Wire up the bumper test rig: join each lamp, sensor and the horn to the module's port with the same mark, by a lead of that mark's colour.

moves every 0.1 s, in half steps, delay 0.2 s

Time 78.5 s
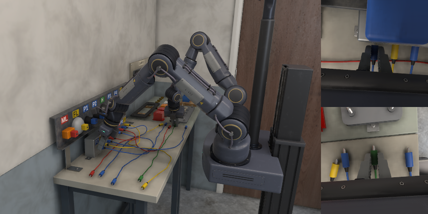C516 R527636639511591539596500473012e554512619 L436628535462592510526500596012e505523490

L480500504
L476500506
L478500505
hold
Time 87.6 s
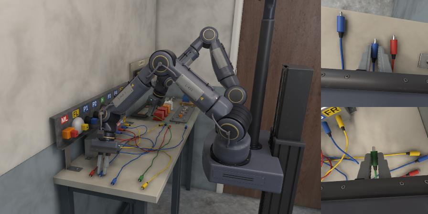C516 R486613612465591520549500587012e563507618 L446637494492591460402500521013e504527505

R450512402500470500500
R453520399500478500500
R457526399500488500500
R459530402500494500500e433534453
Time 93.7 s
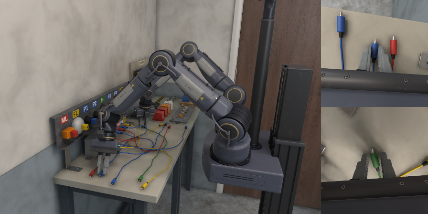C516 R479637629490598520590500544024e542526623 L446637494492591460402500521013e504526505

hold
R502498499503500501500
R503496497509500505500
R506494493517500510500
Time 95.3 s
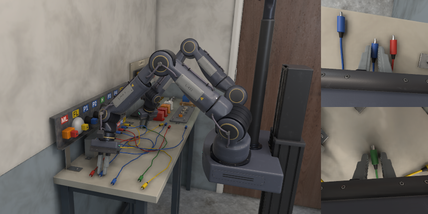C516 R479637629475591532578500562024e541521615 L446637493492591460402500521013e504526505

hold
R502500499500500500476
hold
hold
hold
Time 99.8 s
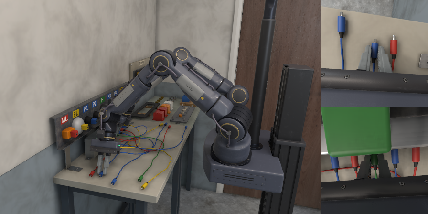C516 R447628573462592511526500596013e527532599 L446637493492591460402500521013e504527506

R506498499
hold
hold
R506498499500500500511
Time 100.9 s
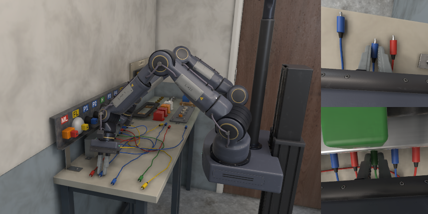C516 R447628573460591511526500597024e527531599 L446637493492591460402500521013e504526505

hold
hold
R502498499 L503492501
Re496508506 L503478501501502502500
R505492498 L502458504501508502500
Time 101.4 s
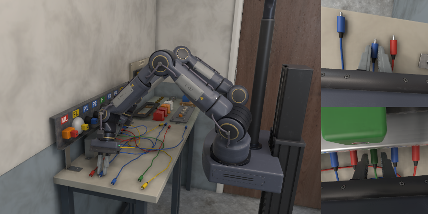C516 R447628573461591511526500596024e527531599 L446636493492591460402500521013e504526505

R513480499 L503436507500520500500
R527464501500506500500 L505424511500532500500
R543450507500514500500 L506422513500538500500
R548450520500524500500 L507426515500540500500
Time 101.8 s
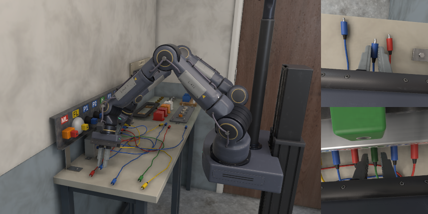C516 R450624573461591511528500596024e529528600 L446625495486591462406500533013e511518502

R544466535500532500500 L506430519499540498500
R537482545500536500500 L505436522500540500500
R536488545500538500500 L506442524500540500500
R536486547500540500500 L510446526500542500500
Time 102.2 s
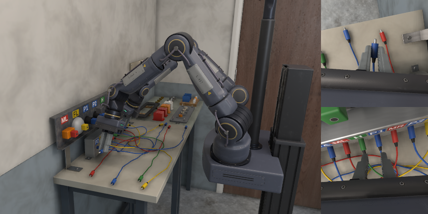C516 R458617579464591519547500588024e536520600 L447611498476591467419500559013e520509496

R538486546499540498500 L509452531500542500500
R538488546499540498500 L509458535500542500500
R537490545502538499500 L511464539500540500500
R536492547502538499500e512492508 L514468542500540500500
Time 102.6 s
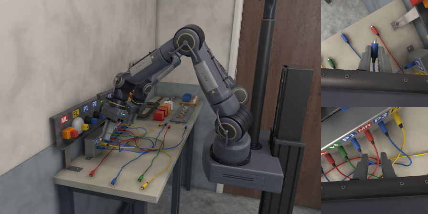C516 R466615588471592528570501571024e540515600 L449601505467591476441500580013e527504490

R536494547500540500500 L514470546500540500500
R536498547500540500500 L515476548500540500500
R537500545500538500500 L514478551500540500500
R537502545500538500500 L516480554500540500500
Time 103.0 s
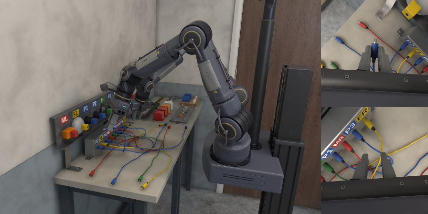C516 R473614598480591535587500549024e543513601 L451595514462591486466500594013e531502486

R537504545500538500500 L517484558502540499500
R536506547502540499500 L520488565502542499500
R537508545502538499500 L521492572500540500500
R537510545500538500500 L526494587500538500500
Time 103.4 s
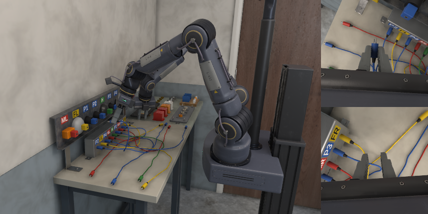C516 R480615607491591539597500523024e545512602 L454592526460592498495500600013e533501485

R537512545500540500500 L529498603500536500500
R536512547500540500500 L533500612501530502500e479512536
R536514545500538500500 L533504612501522502500e477514547
R537516545500538500500 L533504612502512499500
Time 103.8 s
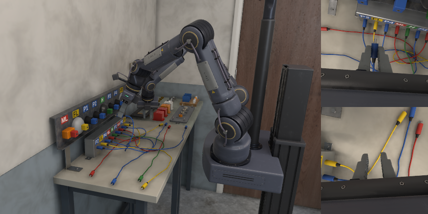C516 R488617617502591540600500495024e545513604 L460591546460591508520500598013e530502490

R539518544500538500500 L532504615502506499500
R537518545500538500500e496512521 L530506611
R537518545500540500500e495512524 L526506613
R535518544500538500500e495512522 L505510601
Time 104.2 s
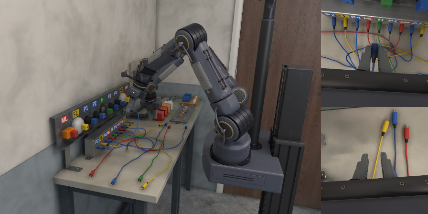C516 R495621626513592538595500468024e545514608 L466593570461591511526500596013e527506504

R535518544502538499500e494512520 L479518586
R532516536502532499500 L463520560
R522512525500524500500 L464514532
R515506513500514500500 L476506511
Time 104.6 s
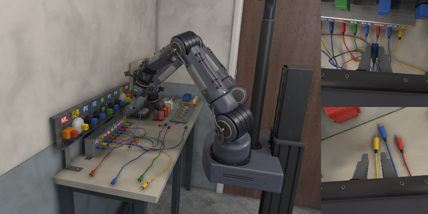C516 R502625635523591534583500444024e544516612 L463596588461592511526500597013e523514519

L489502500
hold
hold
hold
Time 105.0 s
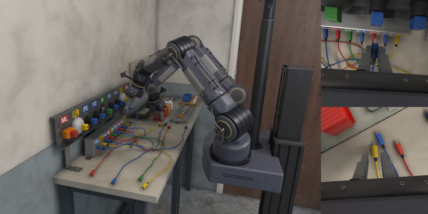C516 R504626637525591532579500439024e544517613 L460597590461591511526499596013e521516520

L501498497
R503502501500500500497 L491498500
R507510506 L476498504
R509526509 L468500508
R509540509501498502500 L474500505498502501500
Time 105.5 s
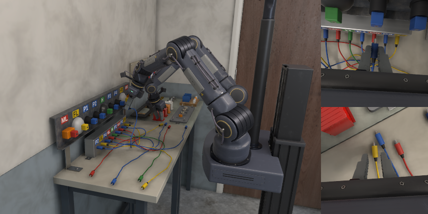C516 R504627638525591532579500439024e544517613 L459597590461591511526499596013e520517521

R508542508 L482498504
R505532502 L484496503501500502500
R502520499500500500500 L482498504
R499508498 L477498503
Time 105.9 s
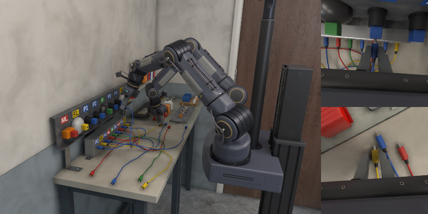C516 R506635640524591533580500439021e540521614 L454598592461592510527501596013e517521523

R500502500500500500479 L476498504
L479498503
L487498501
L497498499
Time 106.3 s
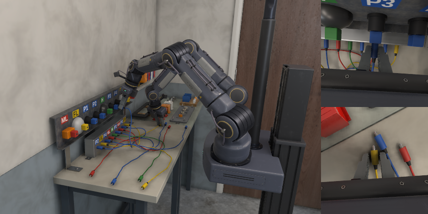C516 R506636640525591532580500440021e540522614 L452597592463592510527500596013e516523524

L503498497
hold
L503498497
hold
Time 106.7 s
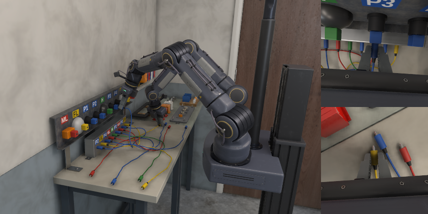C516 R506637640525591532580500439013e540522614 L452598592461591511527500596013e517521523

hold
hold
hold
hold
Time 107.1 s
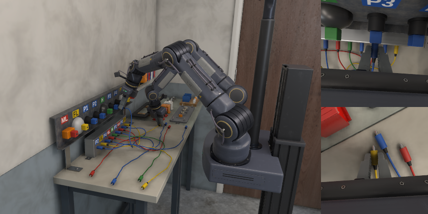C516 R505637640525591532580500439013e540522614 L452598592461591511527500596013e517521523

hold
R501488497 L503498497500500500511
R501474497500498500500
R498452496500488500500
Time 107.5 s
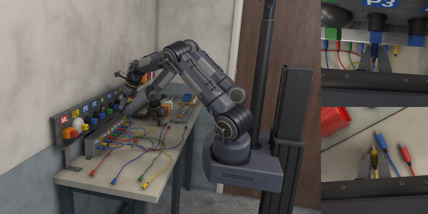C516 R505636640525591532580500440013e540521614 L452598592461591511527500596013e517521523

R494438496500476500500
R491432495500466500500
R491438495500462500500 L504496498
R491442495500462500500 L508488499
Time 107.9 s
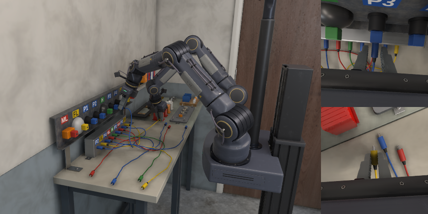C516 R504625639519591535588500452013e547514613 L452597592461591511527500596024e517521523

R489442496500460500500 L516474493500498500500
R490444493500460500500 L530462469500494500500
R489448494500462500500 L538460443500486500500
R488450492500462500500 L537478416500478500500
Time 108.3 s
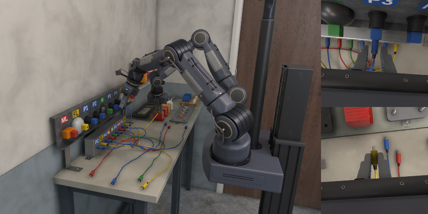C516 R502613639509592539598500479013e556508613 L455593590461591510525500597024e520517521

R488454492502462499500 L529500397500470500500
R487460490500462500500 L523514385500466500500
R484464489500462500500 L522516387500466500500
R484468489501462502500 L522518387500466500500
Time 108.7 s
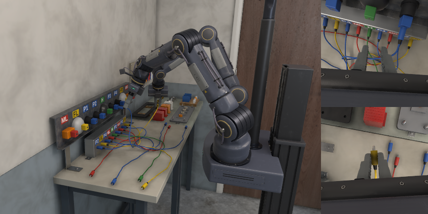C516 R499604637498591540600500506013e564504613 L461592570459591503506500600024e527507510

R487470490501462502500e529494511 L523516389499466498500
R486472489500460500500 L524516386499466498500
R484474489500460500500 L526518386500466500500e521484453
R481478487500460500500 L526522387500464500500
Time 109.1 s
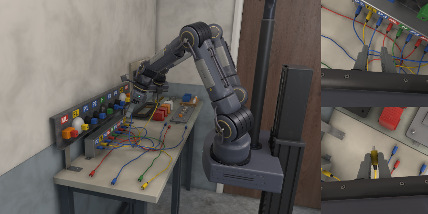C516 R496598636486591538594500534013e570502615 L466595547460591493482500598024e533501500

R481480487500462500500 L526526392500462500500
R483484486500462500500 L526528401497460499500
R483486486498462501500 L525528410497460499500
R482486484498462501500 L526530416500462500500
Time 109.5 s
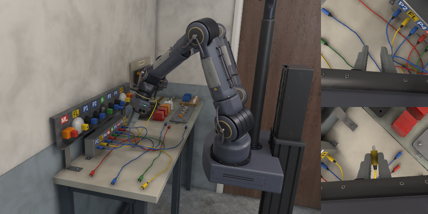C516 R492594633476591533581500559013e574502616 L471601525463591482456500590024e537499493

R480488485500462500500 L526532421500462500500
R478494481500460500500 L527536427500460500500
R476500480500460500500 L525538434500460500500
R471506480501460502500 L525538443500462500500
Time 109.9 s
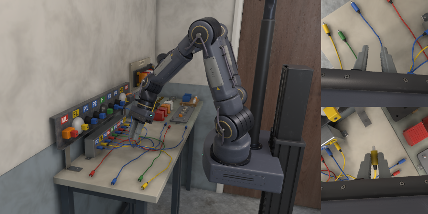C516 R487592630468591525561500579013e575502618 L476608508470591473433500574024e538499491

R466510482501462502500 L527540447500462500500
R450516492500464500500 L526542451500460500500
R439520501500468500500 L524542456500460500500
R447518508500476500500 L524542461499462498500
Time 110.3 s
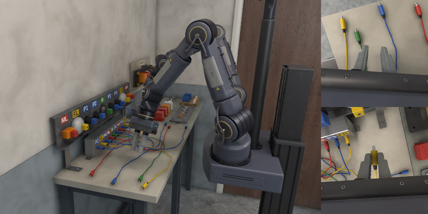C516 R479594627462591515538500593013e571505621 L481616497478591466415499553024e535500494

R466510507498486501500 L525540467497464499500
R486502502 L520530476500472500500
R496500500501500502500 L512520484501482502500
R502498499 L507510490500492500500
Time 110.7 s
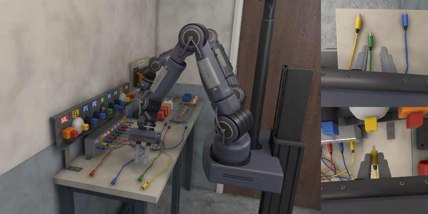C516 R471597628461592510526501596013e565509624 L485625490488591461404500529024e529503499

L504502498500498500500
hold
hold
R484498503 L499508494
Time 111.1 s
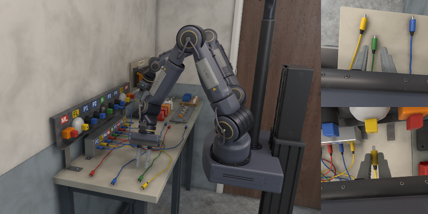C516 R471597628460591511527500596013e565509624 L486626489490591461403500526024e528504500

R468498508 L498520486
R467500508 L497536484
R478500505 L498544486
R484498503 L500538491e470524516
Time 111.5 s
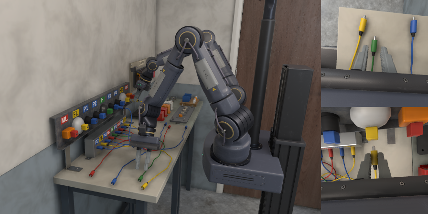C516 R466597629461591511527500596013e561512625 L485630487490591461403500526024e525506502

R485498505 L502526495
R481498506 L502514499
R477498508 L500506500500500500476
R477498508
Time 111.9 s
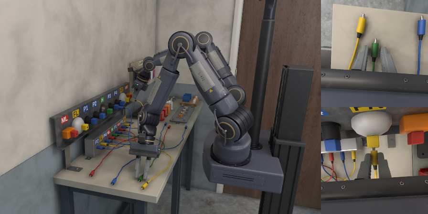C516 R463597630462592510527500596013e558514625 L485636486489591461403500526024e520510505

L500500500
R495498502
R504498500
R506498499
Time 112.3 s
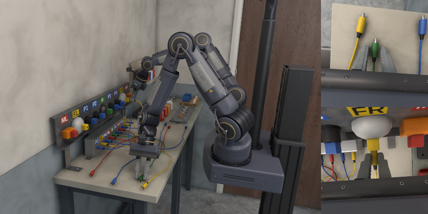C516 R462597630462592510526500596013e557514625 L485637486490591461403500526013e520511505

hold
R504498498
hold
hold
hold
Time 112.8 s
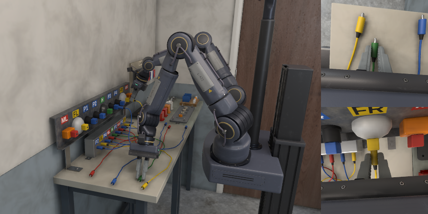C516 R462597630460591511527500596013e558513625 L485637486490591461403500526012e520510505

R504498498500500500511 L502486499
L500470500500504500500
L494446507500514500500
L489428514500526500500
L485422520500536500500
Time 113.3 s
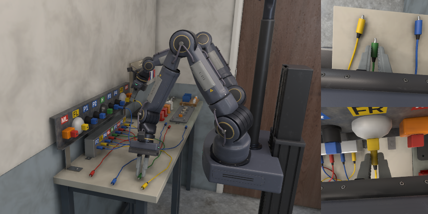C516 R463597630461591511527500596024e558513625 L484631487488591461405500530012e525507501

R504496498 L481426522500540500500
R508486499 L479428522500540500500
R520474496 L478430525500540500500
R543464494500508500500 L480438529500540500500
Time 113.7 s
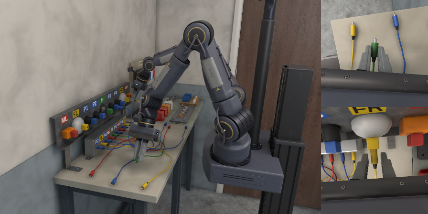C516 R463596630461591511527500596024e559513625 L480615492478591466416500555012e536499489

R566462495500518500500 L479442536500542500500
R579480500500530500500 L479450540500540500500
R583504505500536500500 L478456543501540502500
R583520509499540498500 L475462548501540502500
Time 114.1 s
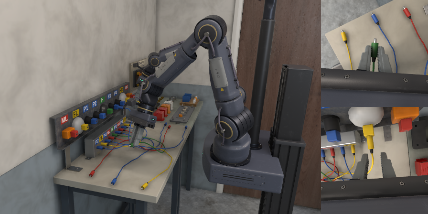C516 R475590629462591515538500593024e569506621 L476603499469591474435500576012e543497482

R583522509499540498500e539482489 L474466551500542500500
R581522510502540499500 L476470554500542500500
R577520510502540499500 L478476558500540500500
R571522508500540500500 L478478563500540500500
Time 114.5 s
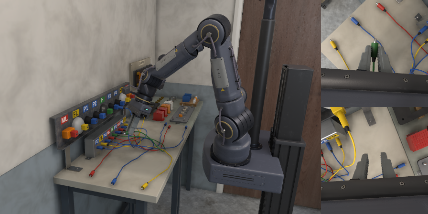C516 R492595631468591525562500578024e578501618 L471596509463591484461500592012e543497480

R565524508500540500500 L481480565500540500500
R556528508500540500500 L484482568501540502500
R550530508500540500500 L488486576501542502500
R541532508499540498500 L491492583500542500500
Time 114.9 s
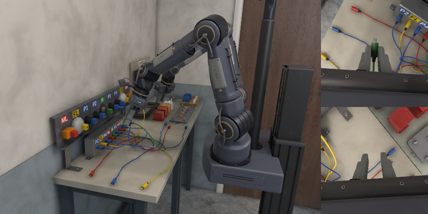C516 R505600633476591534582500557024e582500616 L466592523460591495489500599012e541497482

R535534509499540498500 L495496592502540499500
R526536510500540500500 L497500606502536499500
R521538508500540500500 L500504614500530500500
R515540509500540500500 L502508617500522500500
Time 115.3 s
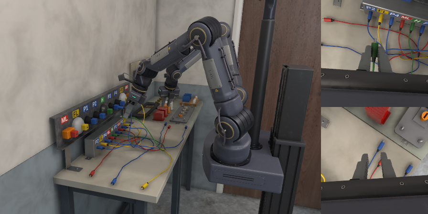C516 R512607635487591538595500532024e577500615 L464591542460591507517500599012e535500488

R510540509500540500500 L499512615
R504540509500540500500 L477518591
R500542509500540500500 L458522569501500502500
R495546509500540500500 L454520540
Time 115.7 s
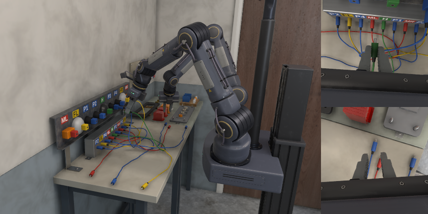C516 R514616637499592540600500503024e567504615 L463594565461592510526500596012e528505503

R492544506500536500500 L464514518
R494532505500528500500 L481504502
R496522502503520501500 L495500498
R500510500
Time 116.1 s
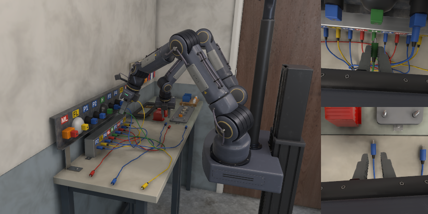C516 R512625639509592539598500478024e556509615 L455597571461591510527500596012e523510509

R499502498500502500500
hold
R502498499
R502498499 L499498498
